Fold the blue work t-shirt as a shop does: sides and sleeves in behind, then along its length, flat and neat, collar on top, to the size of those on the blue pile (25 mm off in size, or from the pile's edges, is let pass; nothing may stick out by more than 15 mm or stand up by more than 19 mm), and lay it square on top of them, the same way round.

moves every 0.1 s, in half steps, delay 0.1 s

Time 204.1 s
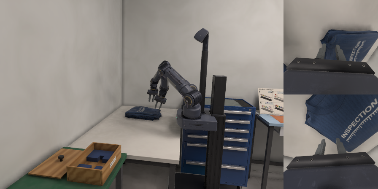C510 R528619825486599504413489452034e557519758 L542625764473595518408469525031e549523691

R463498504501470494500
R464500502501472494500
R463502504501470494500
R463502504500470496500
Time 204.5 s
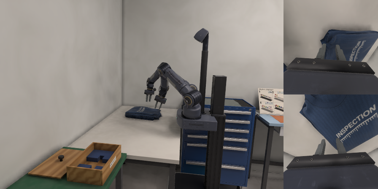C510 R520619826489599501425493434034e554523761 L542625764473595518408469525031e549523691

R464502502500470496500e490520517
R465502501500470496500
R465504501503472495500
R465506501501472494500
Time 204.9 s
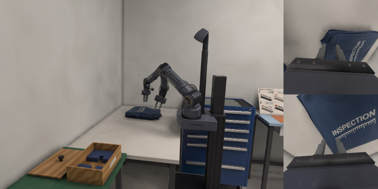C510 R513620827493600500441496420034e551527764 L542625764473595518408469525031e549523691

R468506500500472496500
R472506500500474496500
R476506498502478497500
R478506499502480497503
